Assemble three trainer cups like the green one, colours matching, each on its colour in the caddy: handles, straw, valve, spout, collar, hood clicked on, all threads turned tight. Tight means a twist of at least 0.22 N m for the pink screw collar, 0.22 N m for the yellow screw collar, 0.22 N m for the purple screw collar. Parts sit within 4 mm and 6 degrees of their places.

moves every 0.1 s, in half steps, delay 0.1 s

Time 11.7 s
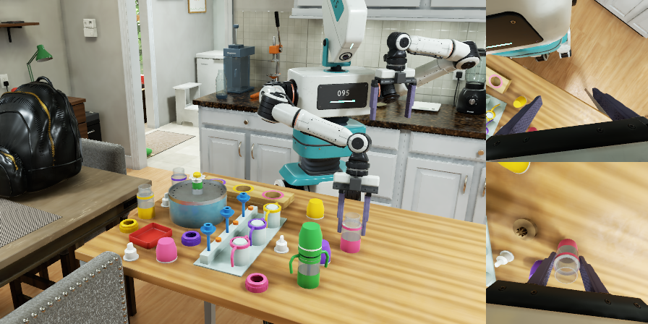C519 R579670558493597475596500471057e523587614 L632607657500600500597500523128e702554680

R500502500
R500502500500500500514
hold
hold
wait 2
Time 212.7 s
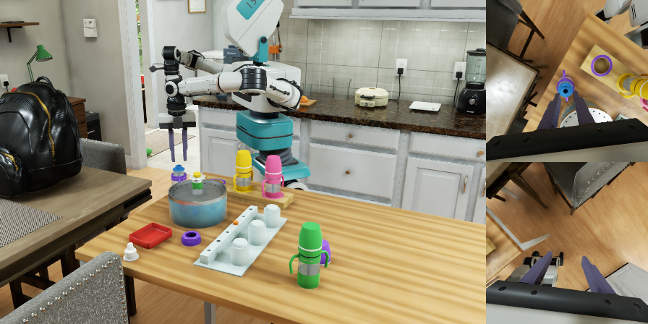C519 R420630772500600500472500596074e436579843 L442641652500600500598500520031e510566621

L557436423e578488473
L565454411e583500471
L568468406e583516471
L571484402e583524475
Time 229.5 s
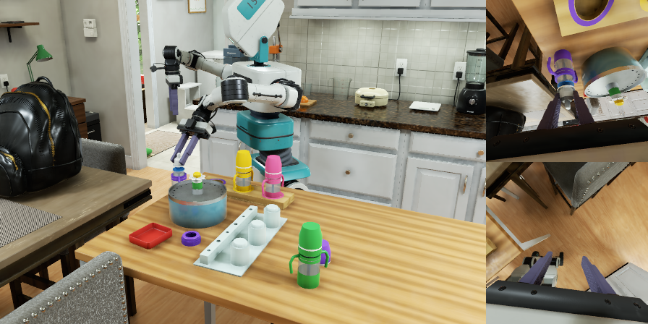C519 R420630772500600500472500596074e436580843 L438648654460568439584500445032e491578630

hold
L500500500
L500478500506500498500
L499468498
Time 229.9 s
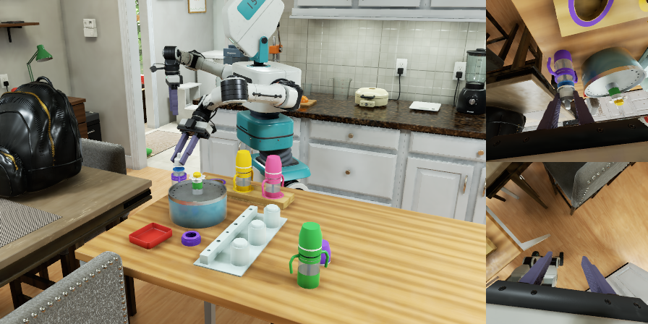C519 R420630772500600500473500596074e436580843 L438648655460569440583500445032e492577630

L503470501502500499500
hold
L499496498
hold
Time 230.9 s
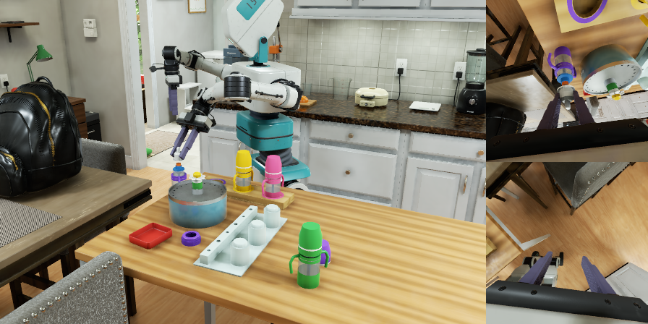C519 R420630772500600500472500596074e436580843 L438643654461570441584501445032e494575629

L498532501e488512507
L501528502e490510506
L501524502e494508502
L503524501
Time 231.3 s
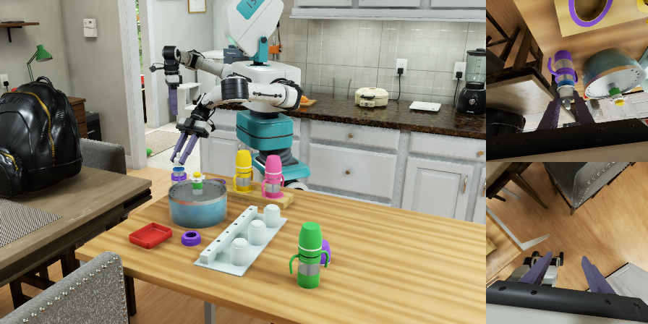C519 R420630772500600500472500596074e436579843 L437648654461570440584500445032e491577630

L502526499
hold
hold
L500502500506500498500
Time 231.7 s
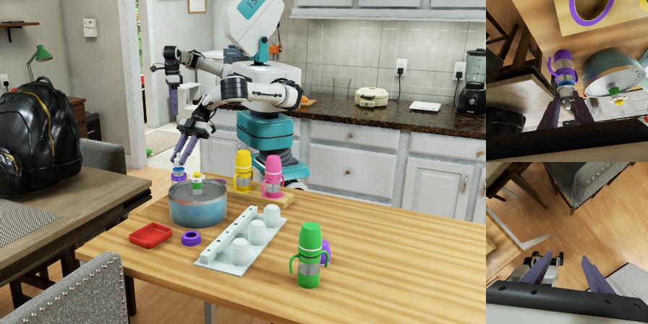C519 R420630772500600500472500596074e436579843 L438648654460568439584500445032e491577630

L500480500504500498500
L499468498502500499500
L503468501502500499500
L503484501
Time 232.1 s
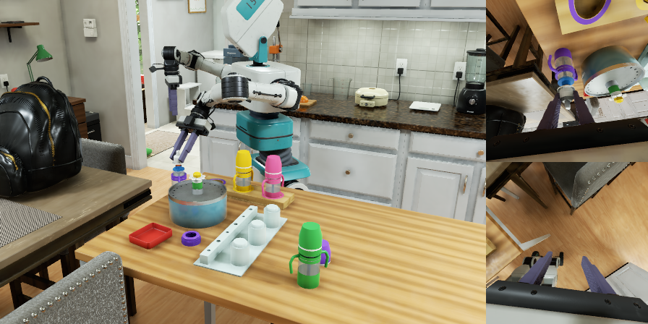C519 R420630772500600500473500596074e436580843 L437645654461570440584500445032e493574630

hold
hold
L500500500
hold
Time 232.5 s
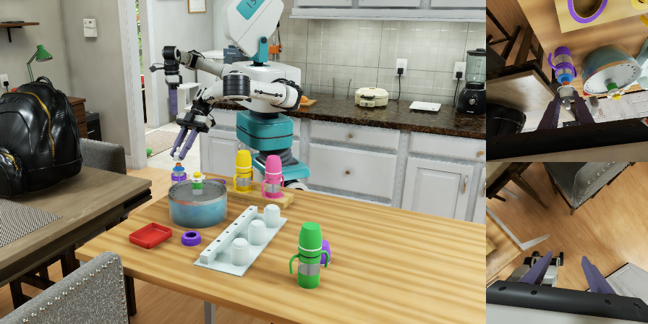C519 R420630772500600500473500596074e436579843 L438643654461570440584500445032e493573629

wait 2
L498512496
L497524493
L498530494
L500530500
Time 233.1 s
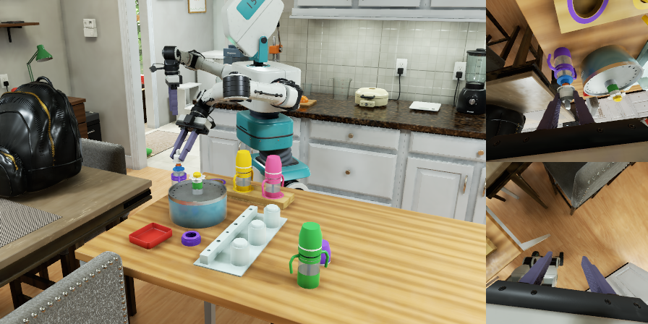C519 R420630772500600500472500596074e436579843 L437645654461570440584500445032e493575629

L500526500
L500520500
hold
L500504500
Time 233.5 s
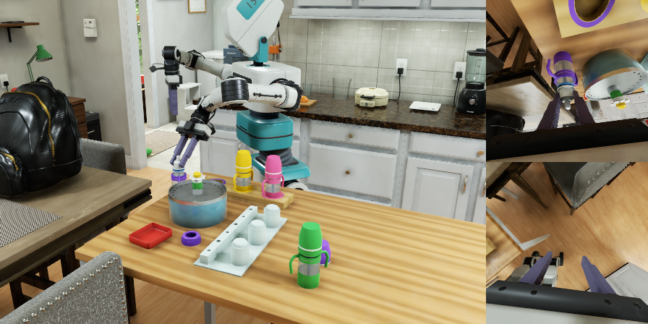C519 R420630772500600500473500596074e436579843 L437651653461570440584500445032e492578629

hold
hold
L500502500500500500516
hold
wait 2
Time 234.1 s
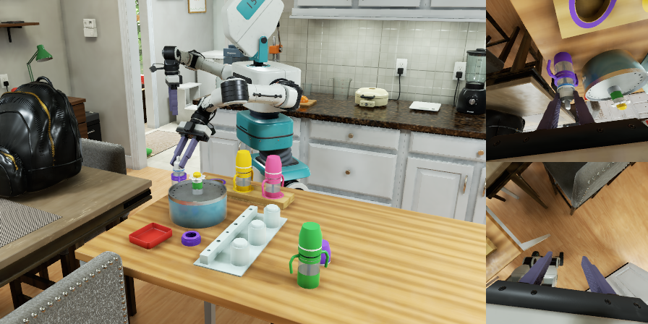C519 R420630772500600500473500596074e436579843 L437651654461570441584500445032e492578629

hold
hold
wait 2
L500480500
L500460500502498499529
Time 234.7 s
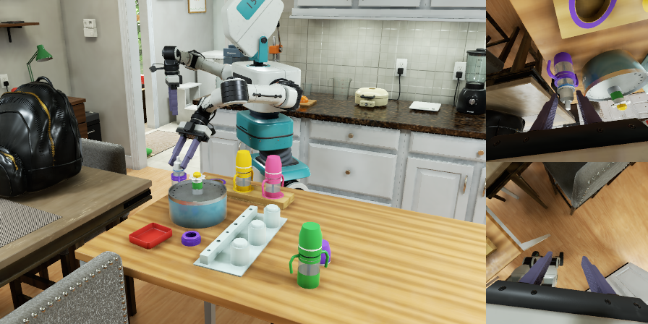C519 R420630772500600500473500596074e436579843 L437652654461570441584500445048e492578629

L502442495503494497500
L507432484507484495500e522450500
L515432453516466491500e540446488
L526440420524450490500e554466474
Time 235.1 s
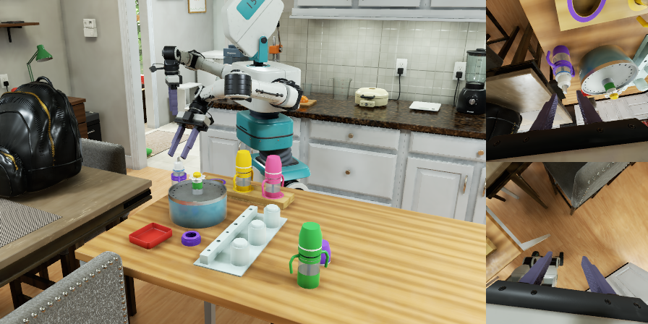C519 R420630772500600500473500596074e436579843 L438640652466573440587500450058e495571629

L532460397527442491500
L535478384527442493500
L534494383527446498500
L532504381526448500500
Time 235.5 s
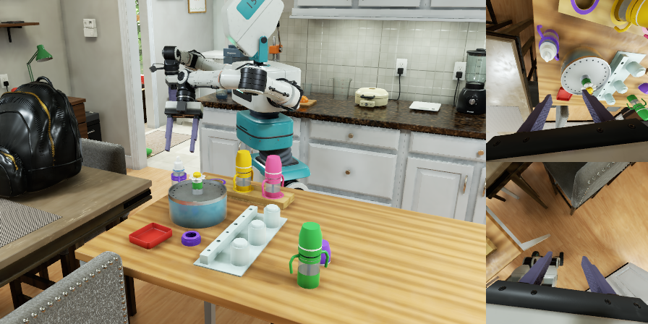C519 R420630772500600500472500596074e436579843 L445630628497587451600500495077e512569619

L530514382525448503500
L529524385522448506500
L525536386521448509500
L522544390522450511500
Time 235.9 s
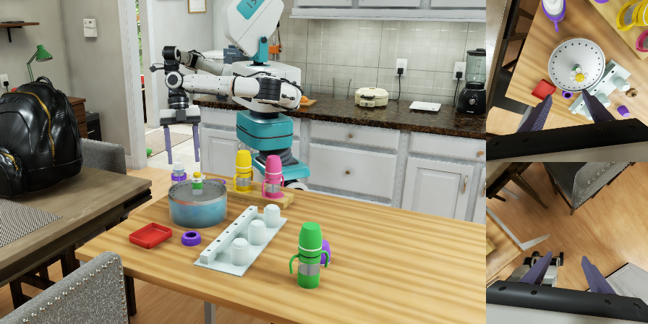C519 R420630772500600500473500596074e436579843 L452633605510594469595500530077e519574614

L520558395520452511500
L517572403516454513500
L514586417515456516500
L508598430513458516500
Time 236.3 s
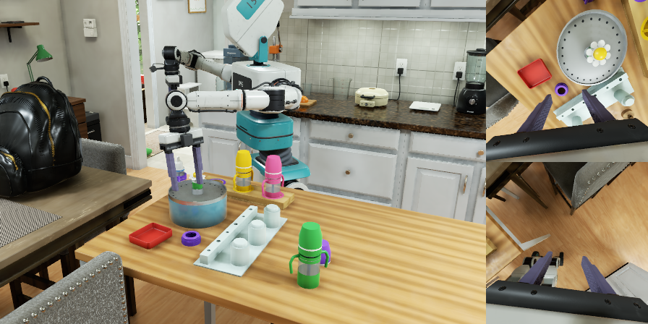C519 R420630772500600500473500596074e436579843 L457648579509599491575499566077e521584612

L504600451510466513500
L500594472505476511500
L497570488501484508500
L498542496500492504500
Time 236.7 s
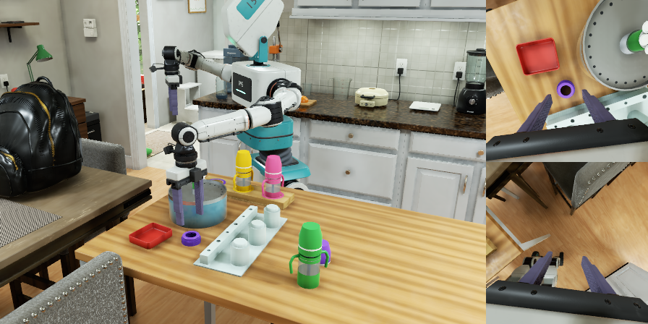C519 R420630772500600500473500596074e436579843 L458669570501600500557499582077e520593612

L497518499
L498506501500500500500
hold
hold
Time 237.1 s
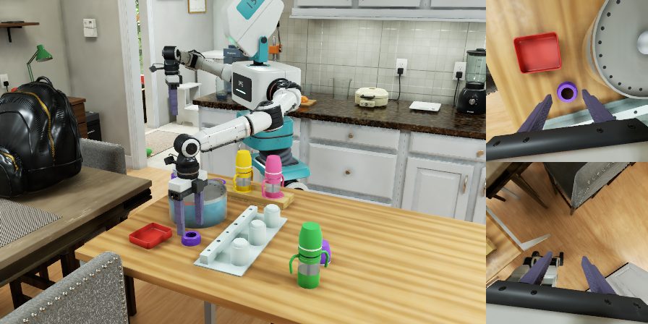C519 R420630772500600500473500596074e436579843 L458673570500600500555500584077e519594612

hold
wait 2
L500512500
L502526499
L502538499
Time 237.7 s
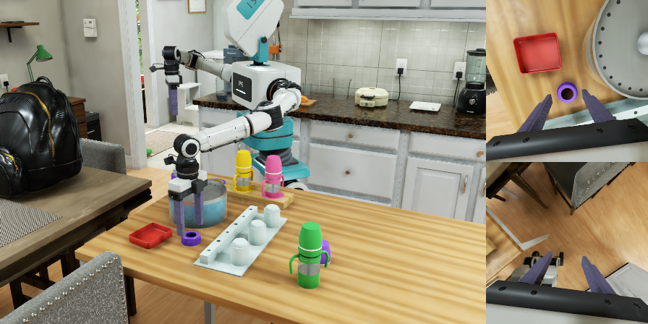C519 R420630772500600500473500596074e436579843 L458674570500600500555500583077e519596612

L500542500
L500534500498498501500
L500520500
L500508500500500500500
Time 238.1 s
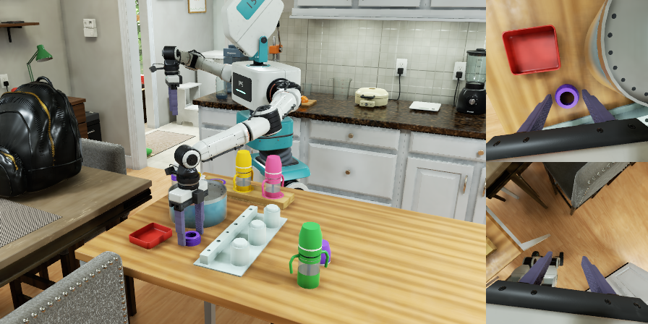C519 R420630772500600500472500596074e436579843 L458682570500600500554500584077e518599612

hold
L500500500
L500500500500500500474
hold
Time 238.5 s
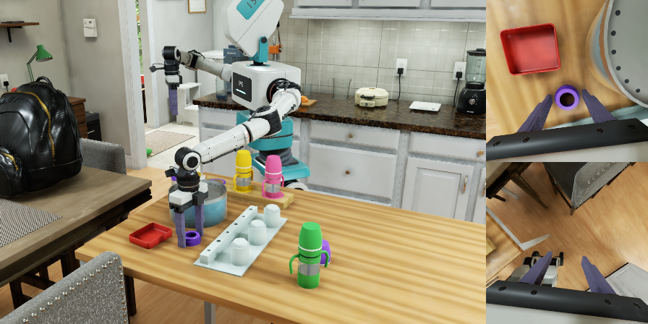C519 R420630772500600500473500596074e436579843 L458683570500600500555500584077e518599612

hold
hold
hold
hold
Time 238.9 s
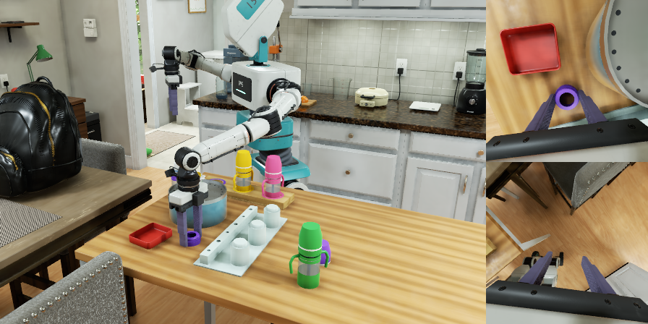C519 R420630772500600500473500596074e436579843 L458683570500600500555500584058e518599612

hold
L500500500500500500491
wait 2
R501502482498494505500 L500484500
R502504458496484512500 L501460502500496500500
R504514425491470521500 L500428504500488500500
R504526397484460530500 L500404504500480500500
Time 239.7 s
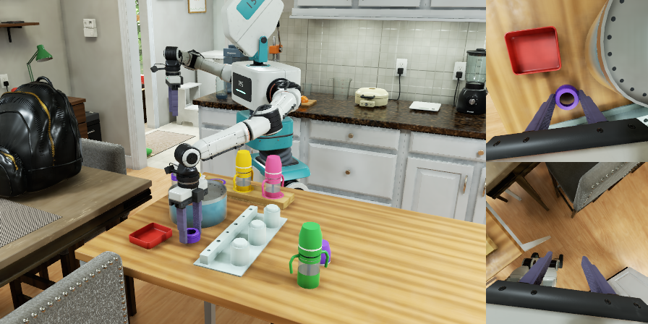C519 R420630768496600499467500594074e435579841 L458679570500600500554500584058e519597612

R506536381479452534500 L497388514502474499500
R506544377476448536500e475516459 L496382523502468499500e511448500
R507550374470446534500e479528465 L492384533500464500500e509448501
R512550374465446531500e484546476 L491388542500458500500e505454502
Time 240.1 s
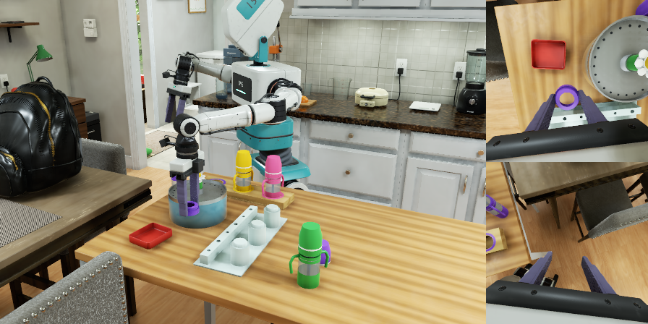C519 R421639739473593476433500574074e427582829 L457652574499600500533500594058e523584611

R514552376462446528500e487560484 L489392552502452499500
R517554377460446523500e492570490 L486398562502446499500e496478506
R520556378458446519500e497578493 L482408574501442497500e489462511
R521558381457446515500e502582488 L481420581501438497500e491452515
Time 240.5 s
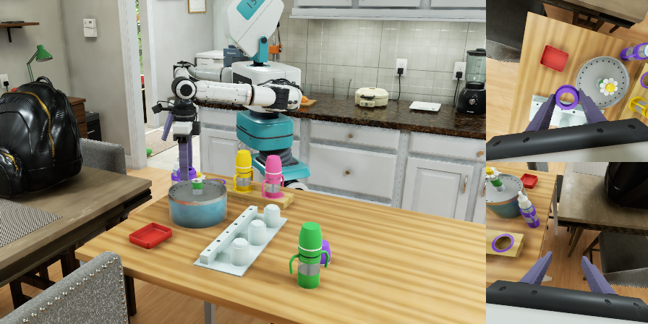C519 R424649715472579445411500546074e425592825 L455630584499600500501500600058e524579612

R523560387455446512500e503578480 L479430586500434500500
R525562391455448507500e498564462 L480446590502432499500
R524560400458452502500e490540439 L480458590502434499500
R520556410463458500500 L478468591503434501500
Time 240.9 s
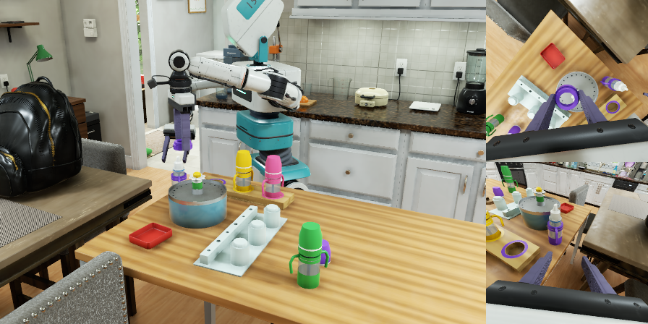C519 R431664687499551414400501502074e423609814 L450614606500600499448501585058e521569615

R514548423467466498500 L477480593501432502500
R511540435473472498500 L479492593500432500500
R506530457484480498500 L479504593502432499500
R505518474490488497500 L478514591503430501500
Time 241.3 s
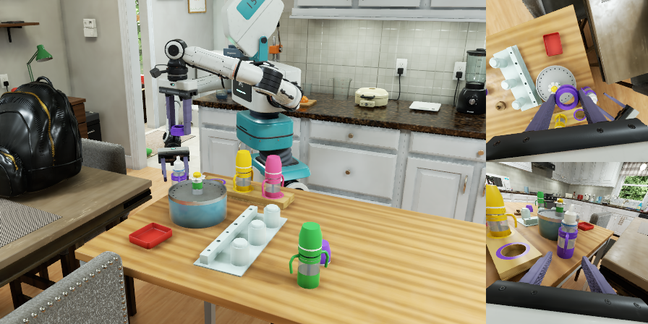C519 R435674671523531408403500476074e422610793 L445610626500600499413501549058e516565618

R502508488 L480528588503430501500e476490514
Re503508501 L481544585502430499500e474490517
L483562580502430499500
R498502501500500500500 L485576569500432500500
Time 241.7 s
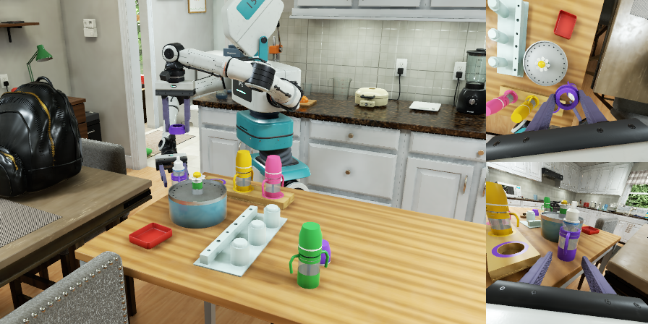C519 R435675668526528408404500473074e422611791 L441616643500600500400500504058e511563621

R500500500 L490584549501442502500
L493580531501454502500
L497560514503470501500
L498536505502484499500
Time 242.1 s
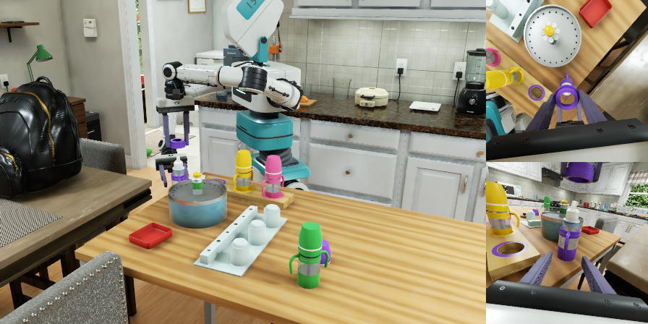C519 R435675668527528408404500472074e422612791 L439634655500600499408500461058e506567622

L500516500500494500500
hold
L500500500
hold
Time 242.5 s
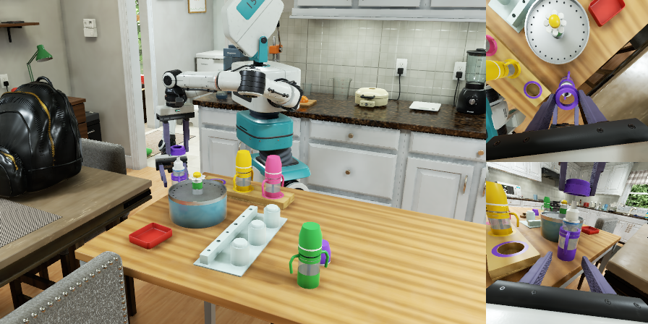C519 R435675668526528408404500473074e422612791 L439639656500600500411500455058e506569622

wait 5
R501500502
hold
hold
hold
R505502485 L502520499
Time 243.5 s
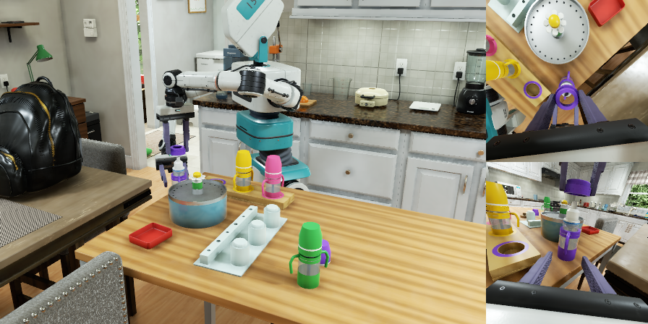C519 R435675669526528408404500473074e422612791 L439639656500600500411500455058e506569622

R510502470 L504540498
R514500455 L503554497
R515500446 L500558500
R516500444 L500550500
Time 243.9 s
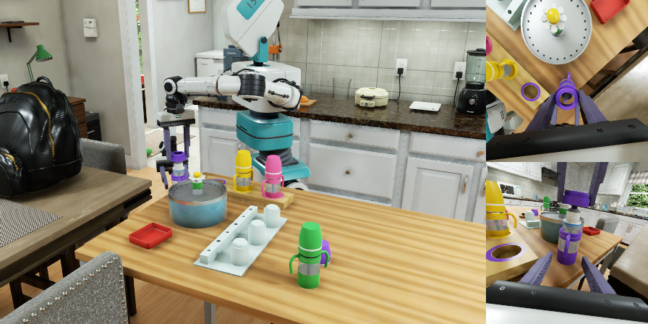C519 R437676661527527408404500472074e424613783 L439648655500600500411500455058e505574621

R516500448 L500538500
R513498462 L500528500
R507498475 L501520502
R502500488 L500512500
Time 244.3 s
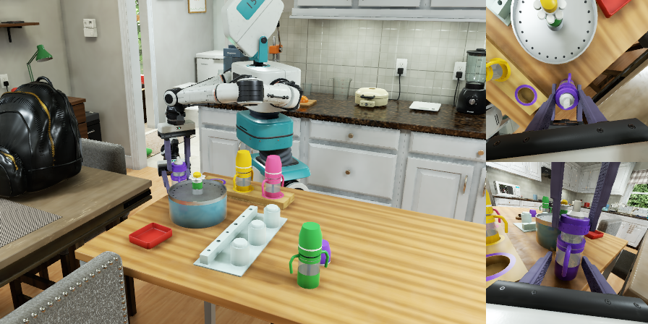C519 R440675651527527408404500472074e426614775 L439656655500600500411500455058e504576620

hold
hold
R498500501500500500474
hold
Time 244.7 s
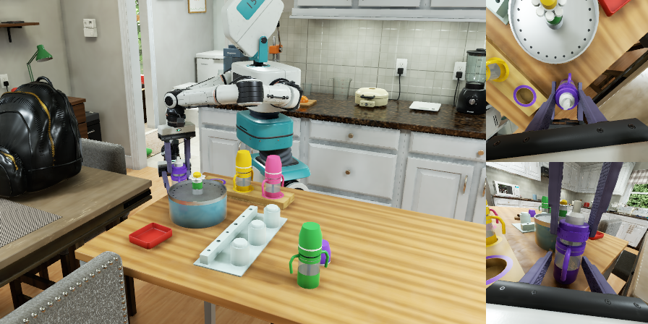C519 R441675651527527408404500472074e426615775 L439657656500600500411500455058e504577620

hold
hold
hold
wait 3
L500502500500522500500
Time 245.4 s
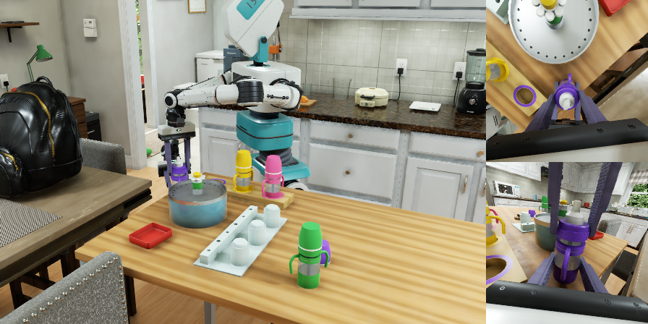C519 R441675651527528408404500472057e426615775 L439657655500600500411500455058e504577620

L500502500500548500500
L500502500500576500500e502498499
L500502500500596500500
L500502500500604500500
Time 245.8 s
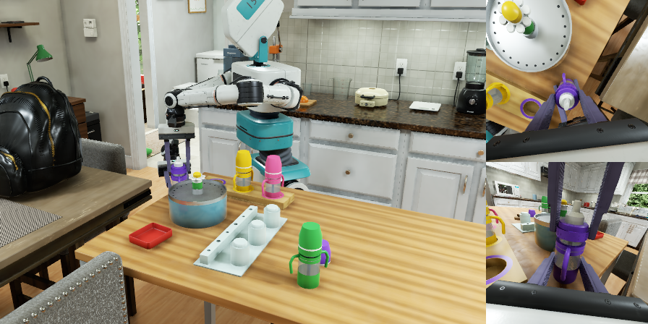C519 R440675650526528408404500472057e426615775 L439657655500600500400500497058e504577620

L502502499500606500500
L502502499500606500500
L500502500500606500500
L500502500499606498500
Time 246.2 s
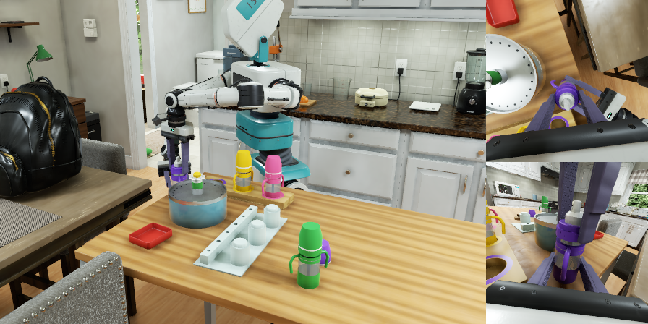C519 R441675650526527408404500473057e426615775 L439657655499600500437500577058e505580619

L500502500499606498500e498502501
L502502499499606498500
L502502499499606498500
L502502499499606498500
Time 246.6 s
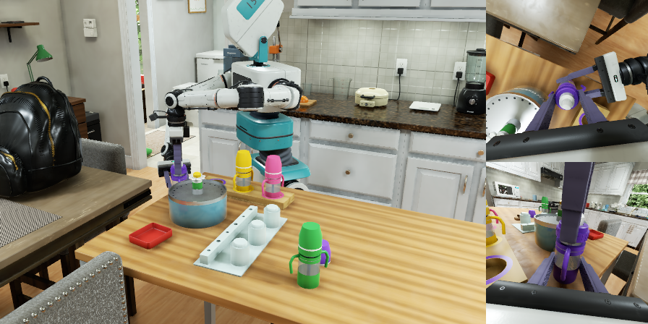C519 R441675650527527407404500472057e426615775 L439657656499600500502500600058e505580619

L500502500499606498500
L499502498499606498500e496502502
L499502498499606498500
L502502499497606499500
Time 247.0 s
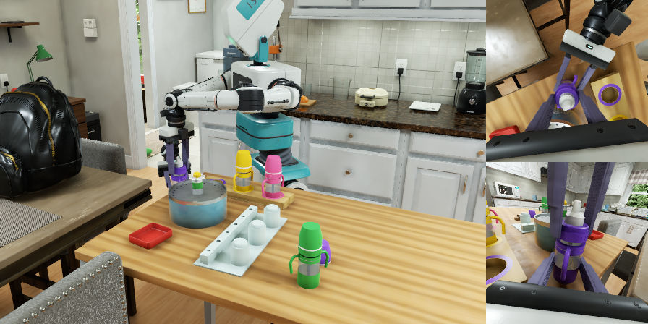C519 R440675650527527407404500473057e426615775 L439657655500600501574500567058e505582619

L502502499497606499500
L500502500499606498500
L500502500499606498500e500502500
L500502500498606501500
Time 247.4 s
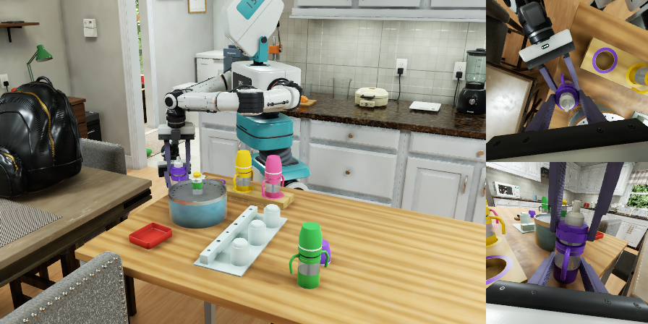C519 R441675650527527407404500472057e426615775 L439657655500600501600500493058e505584619

L500502500498606501500
R500502500 L500502500498606501500
L499502498498606501500e498502501
L499502498500606500500
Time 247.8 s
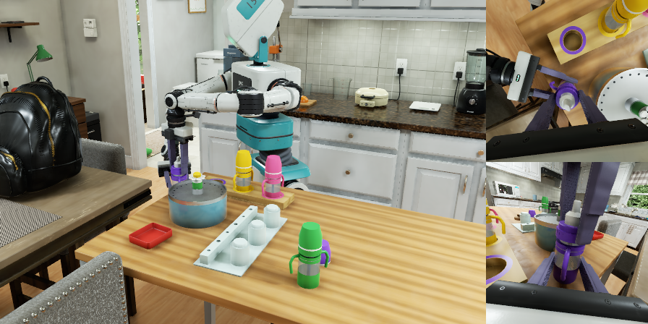C519 R441675650526527407404500472057e426615775 L439657656500600500563500423058e505585619

L500502500500602500500
L500502500498586501500
L500502500498566501500e500500500
L500502500500538500500
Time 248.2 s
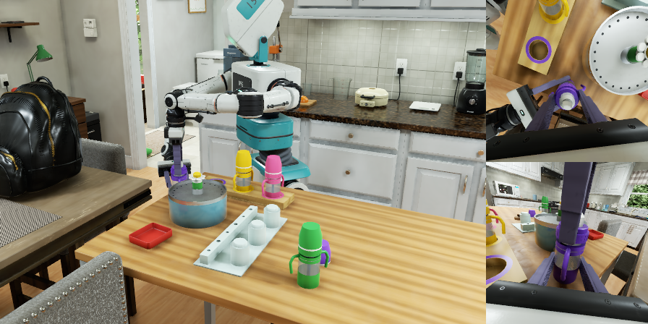C519 R441675650526527407404500472057e426615775 L439657655500600500493500400058e504586619

L500502500500514500514
L500502500500504500500
L500502500500498500500
L500502500500480500500
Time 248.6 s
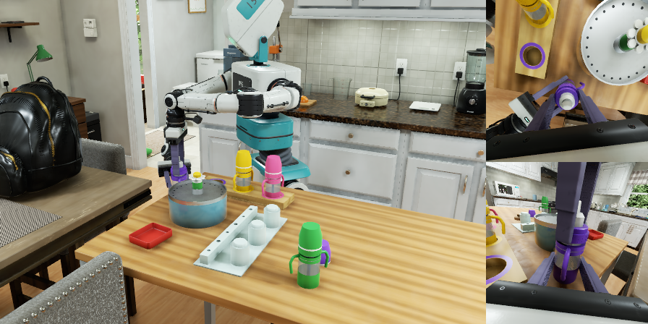C519 R441675650526527407404500472057e426615775 L439658655500600500486500401058e504586619

L500502500500456500500
L499500498500430500500
L499500498500410500500e502492499
L500500500500402500500
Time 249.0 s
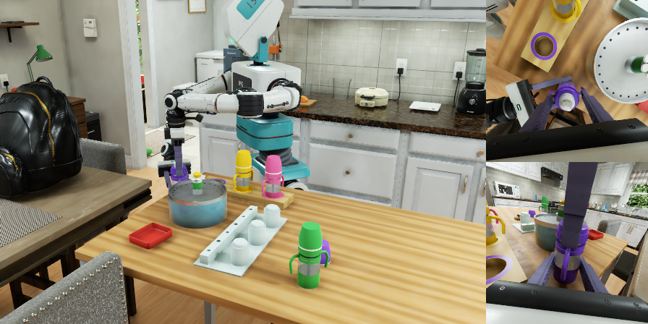C519 R441675650527527407404500472057e426615775 L439658655500600500536500407072e504585619

L498500501500400500500
L500500500500400500500
L500500500500400500500e499490503
L500500500500400500500
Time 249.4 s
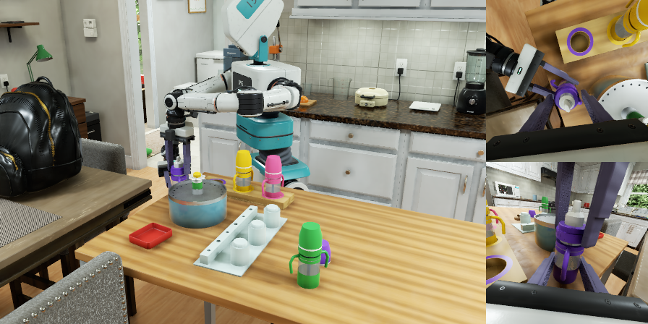C519 R441675650527527407404500472057e426615775 L439658655500600500586500449072e504585619

L498498501500400500500
L500500500500400500500
L500500500500402500500
L499500498500402500500
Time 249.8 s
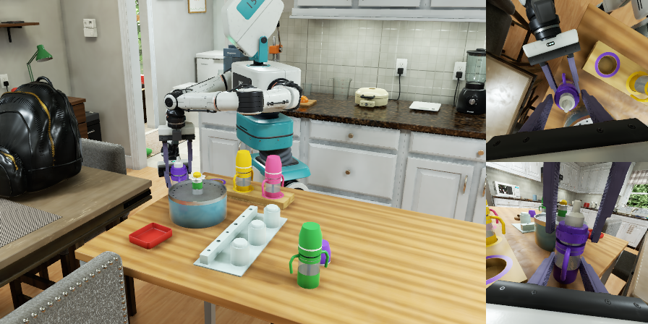C519 R441675650527527408404500472057e426615775 L439658656500600500595500532072e504583619

L499500498500400500500e499488503
L500500500500400500500
L500500500500400500500
L500500500500400500500
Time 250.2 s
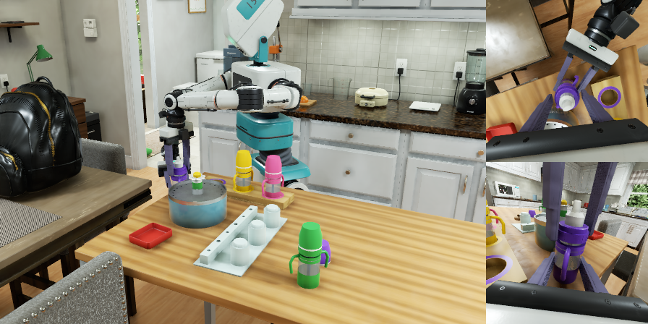C519 R441675650527527407404500472057e426615775 L439658655500600500554500584072e504582619

L500500500500400500500
L500500500500400500500
L499500498500400500500
L500500500500400500500e499488503
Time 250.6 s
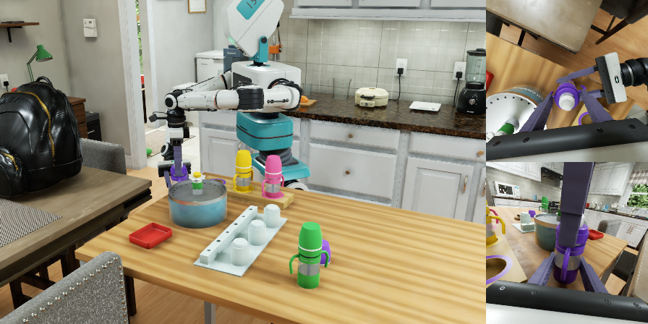C519 R441675650527527407404500472057e426615775 L439658655500600500481500598072e504581619

L500500500500400500500
L500500500500402500500
L500502500499404498500
L500500500499422498500
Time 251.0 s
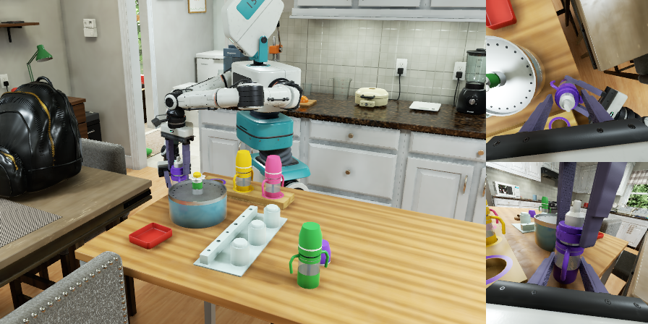C519 R441675650527527408404500472057e426615775 L439658655500600500414500550072e504579620

L500500500500444500500
L500500500500468500500
L500500500500490500479
L500500500500498500500
